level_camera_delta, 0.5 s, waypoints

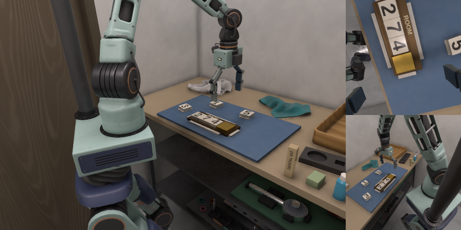R 186 360 883, 0 100 0, 76 0 65, 138. Base. Camera 531, -3 44 90, 100 6 0

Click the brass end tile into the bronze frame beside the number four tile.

done
